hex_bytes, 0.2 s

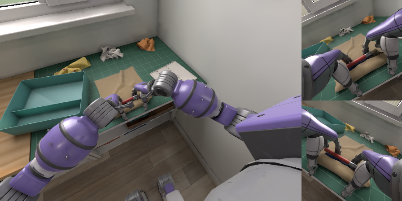R -55 481 318, -17 98 -11, -58 -1 81, 91, tips 15 -6 125, 23 100 126, 6 100 126, -10 40 66. L -137 481 271, 19 98 9, 43 0 -90, 90, tips 15 6 125, 24 -99 126, 6 -100 125, -10 -40 66. Base. Head -23 56. Camera 499, 0 83 55, 100 0 0

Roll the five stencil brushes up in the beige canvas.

8007F37FF8008008000E2800800800800800800800800800800800800804810807800800800114800800800800800800800800800800800800800800800800800
